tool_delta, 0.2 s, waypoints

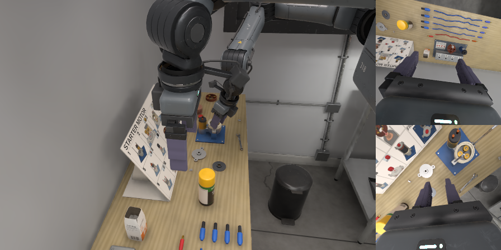R 99 633 850, -24 95 21, 65 0 76, 35. L -16 318 365, 0 100 0, -17 0 -99, 94. Base. Camera 797, -2 60 80, 100 3 0

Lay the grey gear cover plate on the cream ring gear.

R468469510505512489500 L500500500 B500500500
